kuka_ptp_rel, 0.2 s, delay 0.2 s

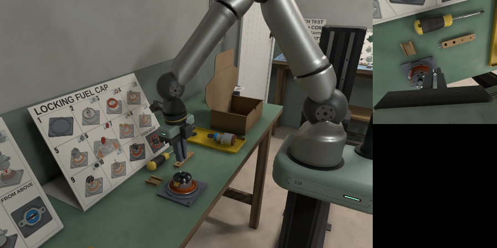R joints 83 28 31 119 -22 47 -118, 252 -349 881, -11 8 -99, -98 15 13, 8. Torso joints 487. Base. Camera 915 37 1327, -80 -44 -40, -49 87 1

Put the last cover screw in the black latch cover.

PTP_REL {A1 -0.65, A2 4.98, A3 1.92, A4 -5.46, A5 0.74, A6 6.85, A7 -6.40}
GRIP(7.9)
